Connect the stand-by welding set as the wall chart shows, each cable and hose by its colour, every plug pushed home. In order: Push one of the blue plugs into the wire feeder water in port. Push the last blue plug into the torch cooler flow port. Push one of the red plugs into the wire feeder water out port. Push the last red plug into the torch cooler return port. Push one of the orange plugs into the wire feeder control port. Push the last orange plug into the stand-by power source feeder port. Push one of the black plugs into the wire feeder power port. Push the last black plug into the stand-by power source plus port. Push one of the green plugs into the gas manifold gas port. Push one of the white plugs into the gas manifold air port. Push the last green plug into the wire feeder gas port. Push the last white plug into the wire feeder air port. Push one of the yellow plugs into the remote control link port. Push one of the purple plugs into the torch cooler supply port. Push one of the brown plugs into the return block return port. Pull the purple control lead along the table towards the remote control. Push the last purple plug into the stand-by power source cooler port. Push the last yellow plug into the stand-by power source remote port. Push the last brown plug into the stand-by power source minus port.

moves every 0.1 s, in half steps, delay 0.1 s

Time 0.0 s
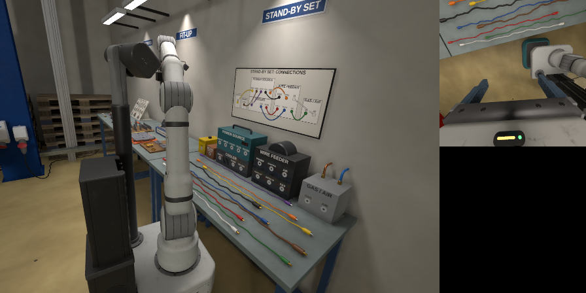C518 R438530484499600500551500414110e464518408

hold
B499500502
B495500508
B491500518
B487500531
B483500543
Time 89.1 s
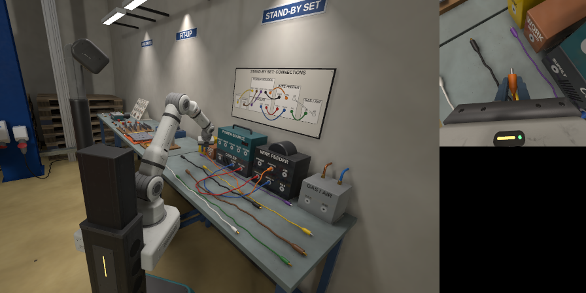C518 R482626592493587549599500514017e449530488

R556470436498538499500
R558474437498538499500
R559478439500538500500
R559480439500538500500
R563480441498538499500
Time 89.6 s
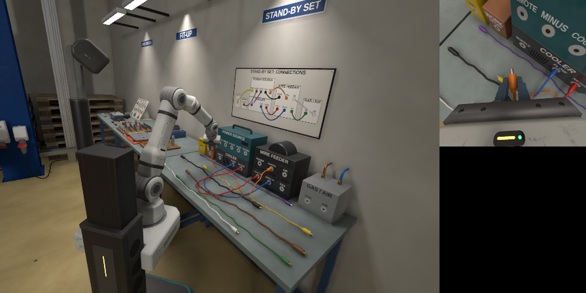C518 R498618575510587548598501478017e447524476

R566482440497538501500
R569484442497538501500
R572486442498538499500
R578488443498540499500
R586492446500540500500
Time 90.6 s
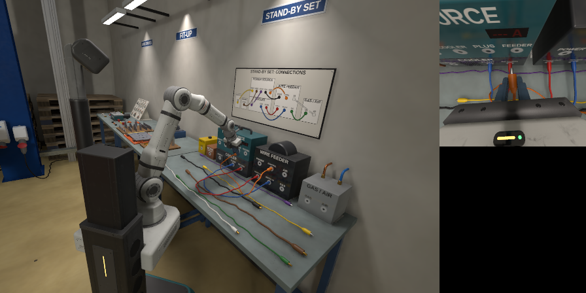C518 R537615551536588531564501423017e456526473

R511504502
hold
hold
R500500500
hold
hold
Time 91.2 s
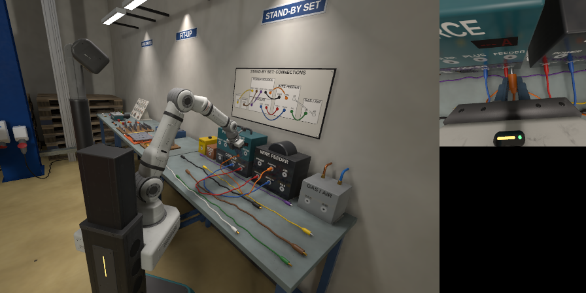C518 R540616551538587531562501422017e457526474

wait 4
R503498502498500499500
R507498507
R509498508
R507498507
R508498505500502500500
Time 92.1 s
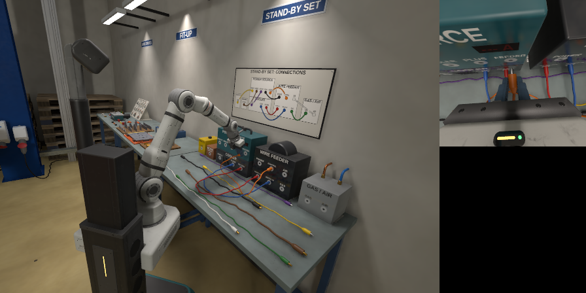C518 R541616553538587530562500422017e458527475

R508498505
R507498507
R507498507
R508500505
R508500505
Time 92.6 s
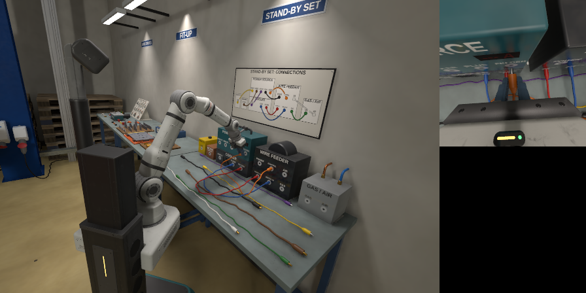C518 R544616555538587530562500421017e460528476

R508500505
R508500505
R508500505
R510498507
R512500508
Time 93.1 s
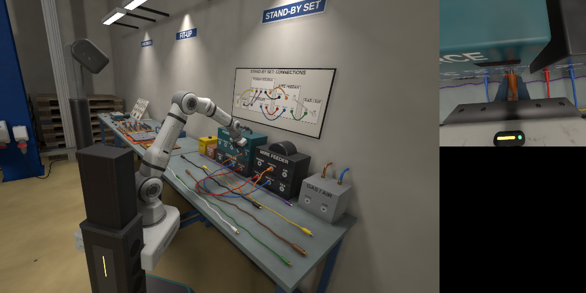C518 R545615556538588530562500421017e462530478

R513500509
R512500508
R515500510
R517500511
R518500512
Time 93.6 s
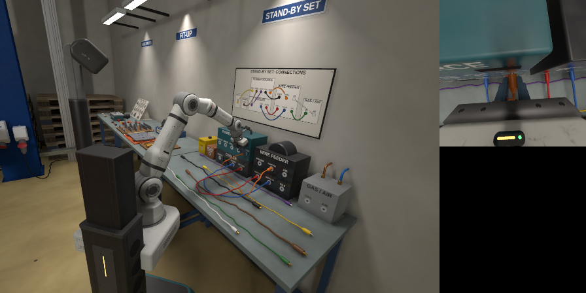C518 R547615557537588529562500421017e463531479

R517500511
R520500513
R503504502500500500500
R505502503501500498500
hold
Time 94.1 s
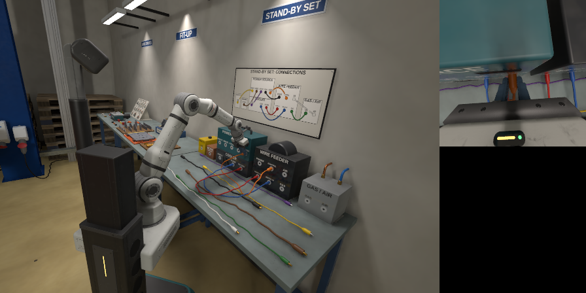C518 R547615557537588529562500421017e463531479

hold
hold
hold
R502500501500500500500
hold
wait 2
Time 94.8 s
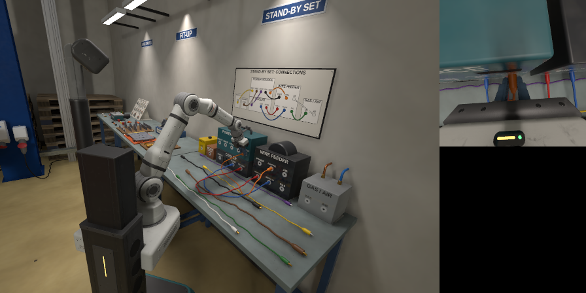C518 R547615557537588529562500421017e463531479

hold
R500500500
hold
hold
hold
R500500500500500500514
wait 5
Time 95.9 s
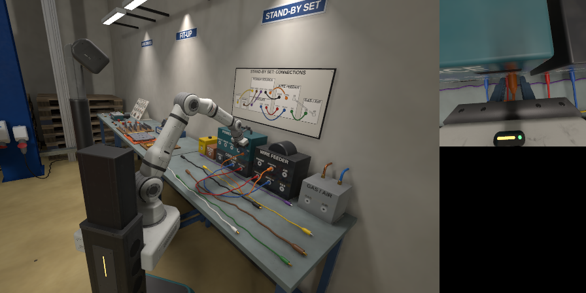C518 R547616557537588529562500421031e463531479

R500496500
R498484496502500497500
R492466487502502497506
R481448474501510498500
R478442457500518500500
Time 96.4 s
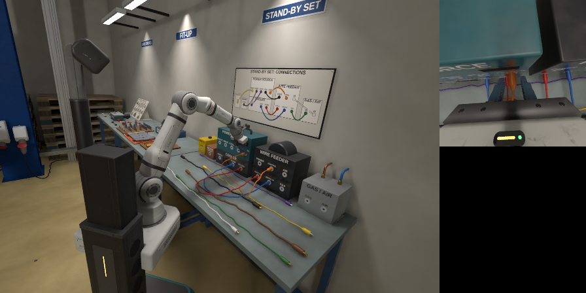C518 R544607554540587528558500418037e459528476

R485450432500528500500
R494464415500534500500
R503478408500536500500
R508490412500536500500
R514498413499536502500
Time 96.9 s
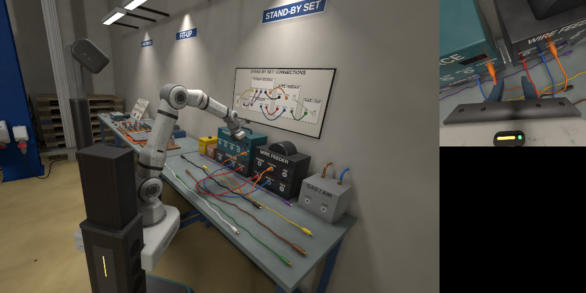C518 R544600533546587517533501406037e450522464

R514504416499536502500
R517508420500536500500
R516514422500536500500
R519516424500536500500
R521518425500536500500
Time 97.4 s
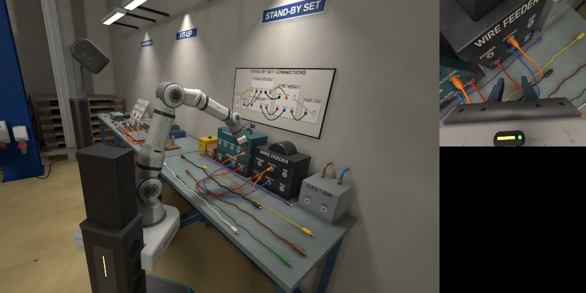C518 R548603511548587501500501400037e449520460

R519524427500536500500
R520528429500536500500
R522532430500534500500
R521536432500534500500
R519542434500536500500
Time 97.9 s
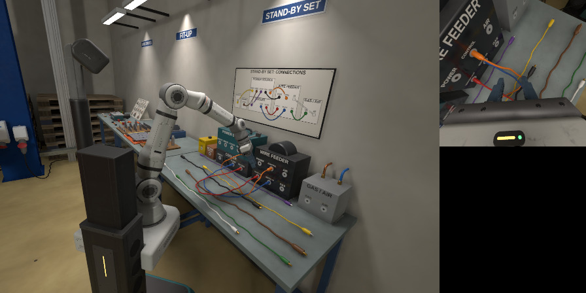C518 R554611492546588486467502406037e453521459

R520546437500536500500
R521554439500536500500
R518562443500536500500
R516570446500536500500
R513574451500534500500
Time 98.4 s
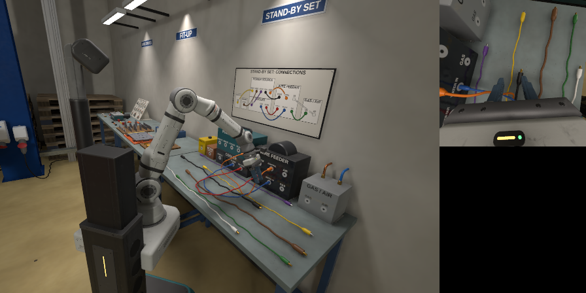C518 R559627476538588472437502422037e465526460

R511574457500530500500
R508566467500526500500
R506550476500518500500
R504532483500512500500
R501514491
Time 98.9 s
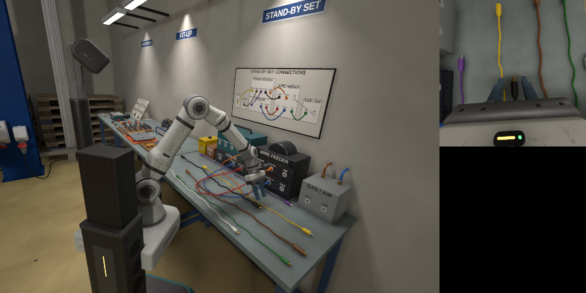C518 R561642468531588464422502437037e476532462

hold
hold
hold
R493512507499500502495
R486526515501502503500
R483534518501502503500
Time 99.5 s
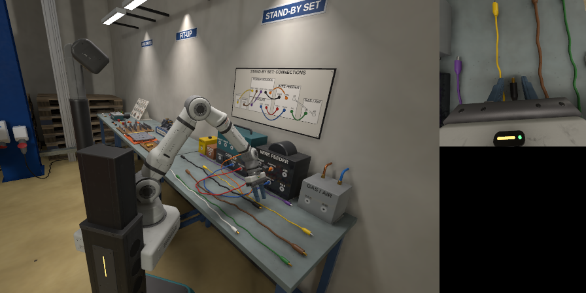C518 R560645468530588464422501438037e477533464

R486536517501502503500
R488538514
R495536508502500501492
R499526504
R502514504
